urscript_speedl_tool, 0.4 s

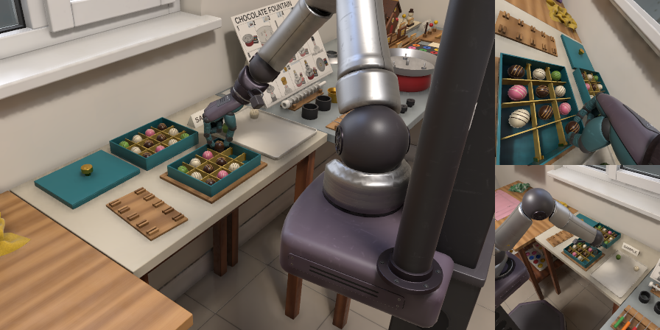R -65 628 1137, -1 99 10, -100 0 -9, 10, tips 15 28 125, 15 63 126, 6 44 67, -10 41 60, -21 40 54. Camera 1430, 1 52 85, 100 -2 0

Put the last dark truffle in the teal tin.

speedl(in_tool([0.000, 0.000, 0.008, 0.00, 0.00, 0.00]), a=5)
rq_move(255)
set_thumb([0.000, 0.000, 0.000])
set_index([0.000, 0.000, 0.000])
set_middle([0.000, 0.000, 0.000])
set_ring([0.000, 0.000, 0.000])
set_little([0.000, 0.000, 0.000])
